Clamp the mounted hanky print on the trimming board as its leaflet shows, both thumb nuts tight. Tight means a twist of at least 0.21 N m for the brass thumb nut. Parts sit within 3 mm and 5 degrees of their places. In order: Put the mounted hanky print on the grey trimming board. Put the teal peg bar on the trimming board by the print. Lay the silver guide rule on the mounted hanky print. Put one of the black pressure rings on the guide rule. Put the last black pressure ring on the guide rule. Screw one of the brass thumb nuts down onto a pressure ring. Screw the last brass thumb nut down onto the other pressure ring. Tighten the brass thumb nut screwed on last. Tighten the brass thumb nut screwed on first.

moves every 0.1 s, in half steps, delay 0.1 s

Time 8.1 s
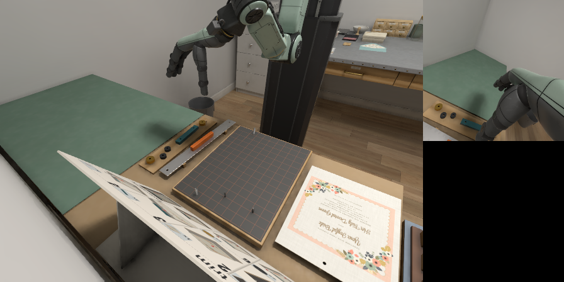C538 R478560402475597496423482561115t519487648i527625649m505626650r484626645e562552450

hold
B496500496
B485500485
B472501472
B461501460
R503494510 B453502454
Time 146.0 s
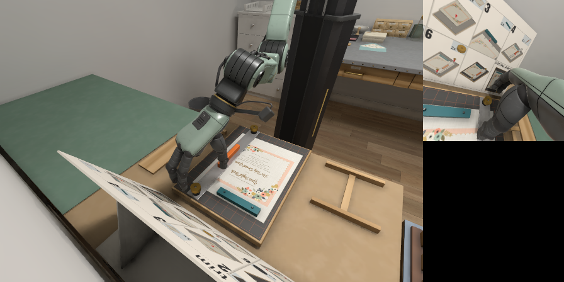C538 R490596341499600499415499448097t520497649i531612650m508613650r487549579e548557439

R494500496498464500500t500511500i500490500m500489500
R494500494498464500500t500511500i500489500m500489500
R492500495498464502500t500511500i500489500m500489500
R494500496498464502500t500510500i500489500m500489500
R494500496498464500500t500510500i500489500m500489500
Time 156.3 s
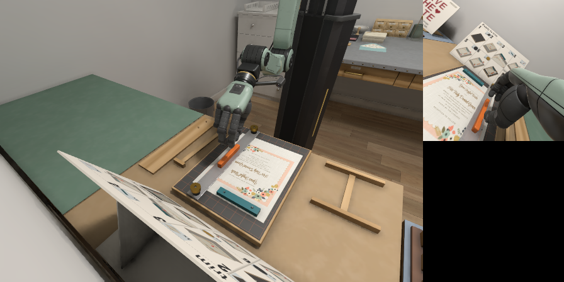C538 R511595374484595472456468416036t519529649i531583650m508584650r487548579e571574489

R524500536510466505500
R524502536512466505500
R524502534512464505500
R524502534512464505500
R524504534514466503500
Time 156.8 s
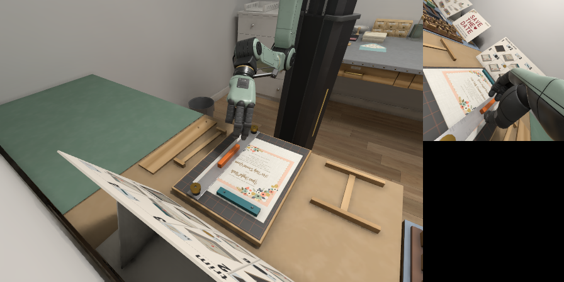C538 R519595385486596476492475404036t519529649i531583650m508584650r487548579e574574494

R524504534514466501500
R524504534514466499500
R524506534516466499500
R522506533518466499500
R522506531518468497500
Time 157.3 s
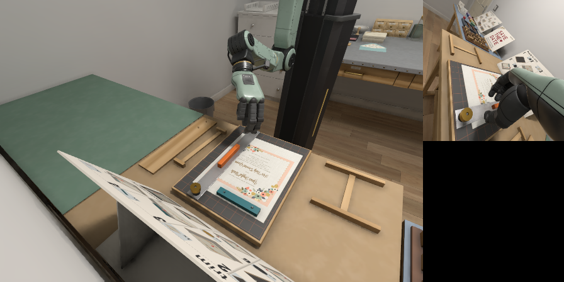C538 R526596394490598483521485403036t519529649i531583650m508584650r487548579e573574492

R522508529516468495500
R518510527516468495500
R516512525518470495500
R513510519516478495500
R509508513512486495500
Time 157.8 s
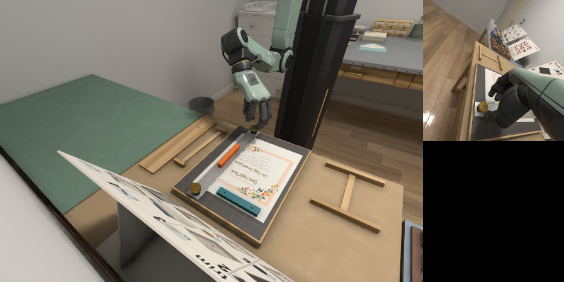C538 R532598403496600495549498413036t519529649i531583650m508584650r487548579e569574487

R506512506
R502520502
R500522502
R500518500
R498512500500500500500
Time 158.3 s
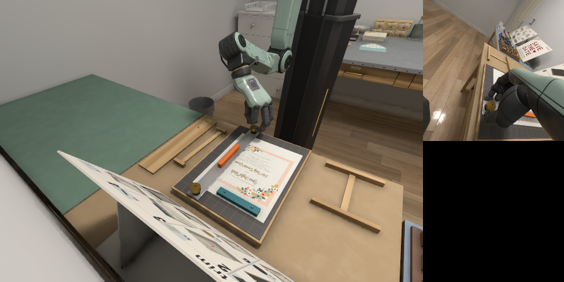C538 R533602405498600500555501416036t519529649i531583650m508584650r487548579e568574486

R500510500
R500506500
R500502500
hold
R500500500
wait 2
R498500496500500498500t500502500i500499500m501498500
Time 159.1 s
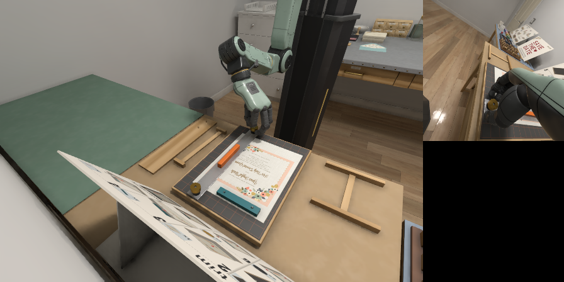C538 R533605404498600500555501416036t519529649i531583650m508584650r487548579e568574487

R498500494t500506500i500495500m501494500
R498500496500504498500t500509500i500492500m500491500
R500500498500506498500t500511500i500489500m500489500
R500500500500506500500t500499500i500494500m500495500
R500500500500506500500i499496500
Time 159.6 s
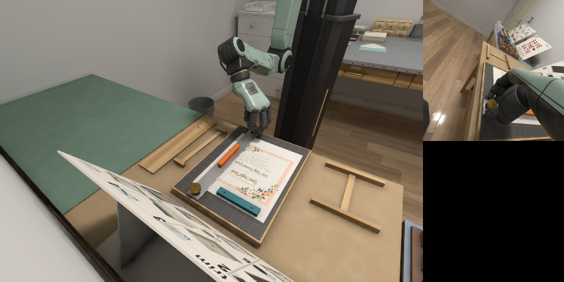C538 R533605404500600500552500414021t519534649i531574650m508575651r487548579e568574486

R500500500500514500500t501508498m500496498
R500500500500524500500t502521494i498493497m499491496r500500497
R500500500500540502500t503532490i498487495m499486494r500500496
R500500500498558502500t504533488i498486495m499484493
R500498500498566502500t504525492i498490497m499486494r500500497
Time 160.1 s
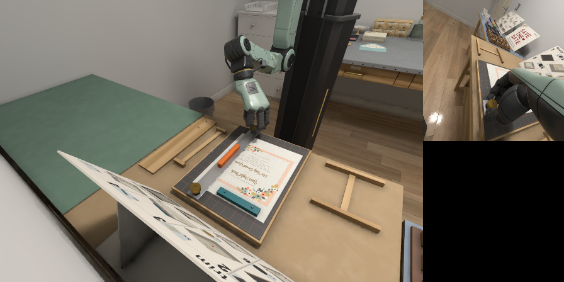C538 R533605404500600501529501404018t518536648i531572649m508574650r487549576e572574491

R498498500500566500500t504522494i498492498m499487495r500500497
R498500500500564500500t505523493i498492497m499486494r500500497
R498500500500562502500t506528490i498489496m499484493r500501497
R500500500500560502500t505523493i499492497m499486494r500501497
R500500502498558502500t505525492i499491497m498485494r500501497
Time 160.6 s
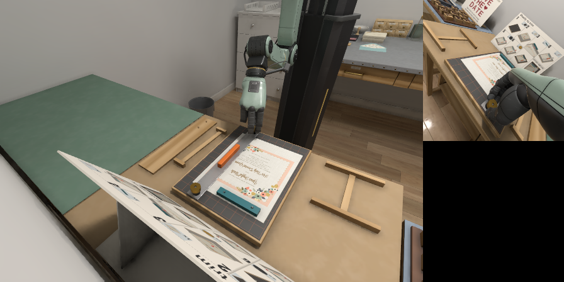C538 R533605403500600501469501405018t517536648i530571649m509575650r487549572e579574503

R498500502498556500500r500501497
R500500502500556500500t506525492
R500500502502558500500t507528490i498489496m499483492r500501498
R498500502502562500500t507531488i497488495m499482491r500502499
R500500502500564500500t507525492i498491497m499484493r500502499
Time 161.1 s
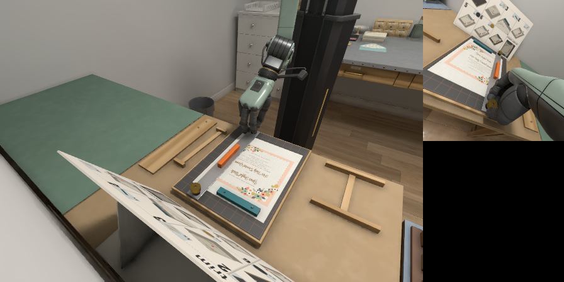C538 R533605403500600500424500435017t517537648i531571649m508575651r487551568e577573506

R500500502500566500500t507523493m499485494
R500498502502568500500t508521494i498492497m500486494
R498498502502568498500t509523492i497490496m500485493
R498500500502566498500t509526490i497488495m500483492
R500498502502558500500t510529489i496487495m499482492
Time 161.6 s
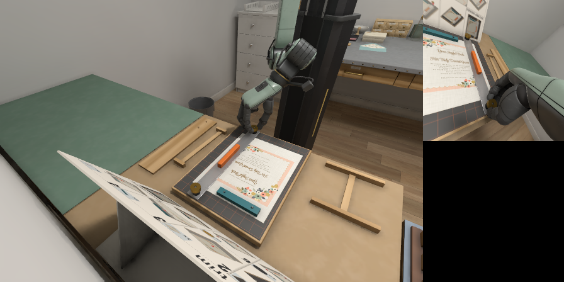C538 R533605403500600499400500492016t516538648i532571649m508574650r487552567e572574493

R500498502502546500500
R500498502502526500500t511529489
Rt512529489m499482491
R500498504500502498500
hold
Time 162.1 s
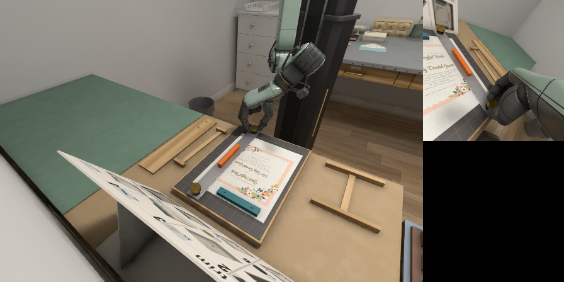C538 R533605403499600500402499520015t515538648i531571649m508574650r487552567e571574483

hold
R500500502500500500500t514529489
hold
hold
hold
R500500500500500500500
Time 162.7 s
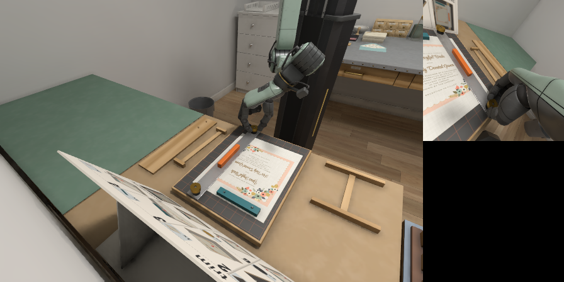C538 R533605403500600500402500520015t517538648i531571649m508574650r487552567e571574483

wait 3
Rt512528490m499483492
Rt506514496i499494498m500491496
Rt499500500i500501500m501500500
Rt500499500m501501500
hold
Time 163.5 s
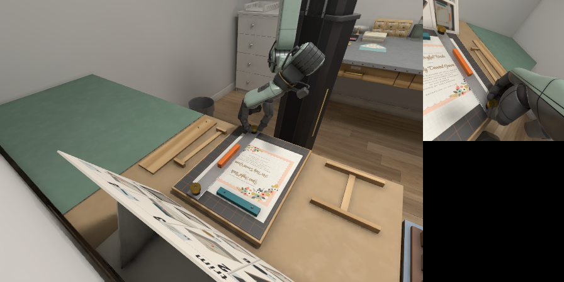C538 R533605403500600500402500519018t516537648i531572649m508576650r487552567e571574483

Rt501500500i500501500m499500500
Rt501499500i500501500m500501500
Rt502495500i500506500m500505500r500499501
Rt503492500i500510500m500509499r500498505
Ri499512500m500507499r500499506
Rt502497500i499506500m500503499r500499506
Ri499501500m501500500r500499506
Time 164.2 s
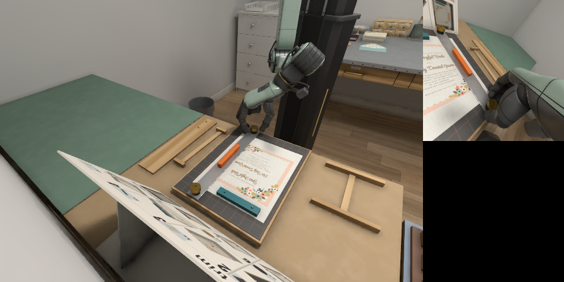C538 R533605403500600500402500520035t518529648i531582649m507584650r487551571e571574483

Rr500498505
Rr500498505
Rm500499500
hold
hold
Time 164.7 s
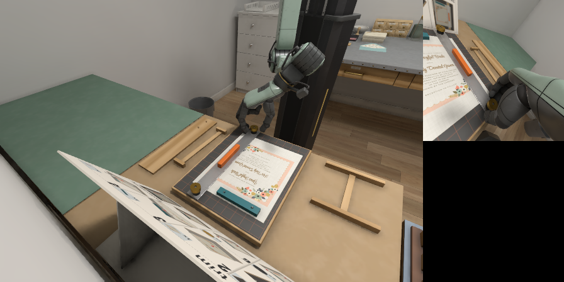C538 R533605403500600500402500520036t519529648i530583649m508583650r487548579e571574483

R500490502500496500500
R500478504500492498500
R500464504500486498500
R500454500500480502500
R500448498498474504500
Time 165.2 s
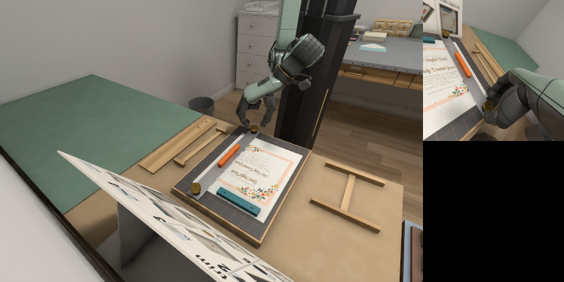C538 R533599404500600500401500512036t519529648i530583649m508583649r487548580e571574483

R500448498494472506500t500497500i500503500m500503500
R498452498490472507500t500494500i500506500m500507500
R496456496487470509500t500491500i500509500m500510500
R494458496487470509500t500489500i500511500m500511500
R494460496485472511500t500488500i500511500m500511500
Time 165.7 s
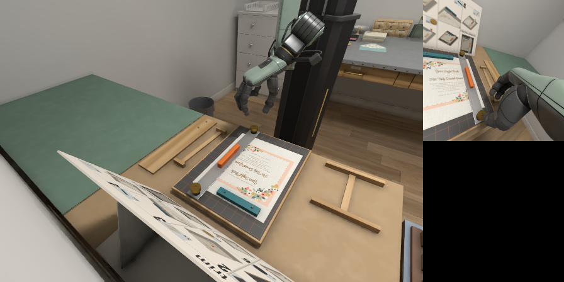C538 R532584402494599490402492482053t519520648i530592649m508593650r487548580e572574491

R496460496485472511500m500508500
R496458496485472511500
R496460496487474509500
R496464496487476509500
R496476498490482507500
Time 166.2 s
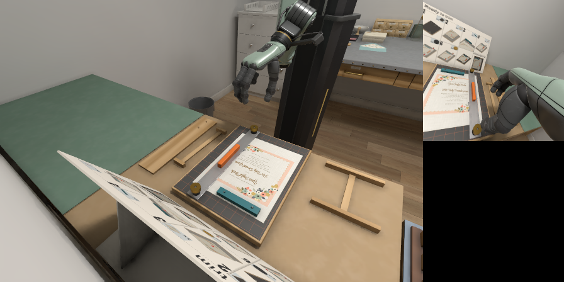C538 R530574400489597477410481461069t519512648i530600649m508601650r487548580e573574498

R498486498494490504500
R498492500
R498498500498498500500
hold
hold
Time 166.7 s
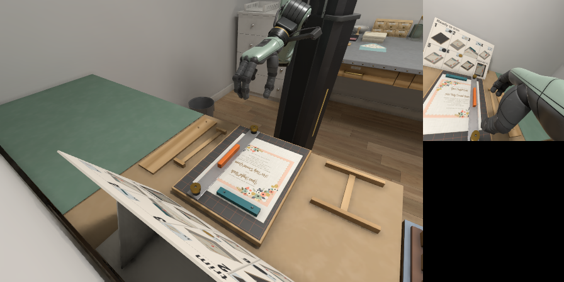C538 R530571400489595472414477455070t519512648i530600649m508601650r487548580e574574502

hold
hold
hold
hold
hold
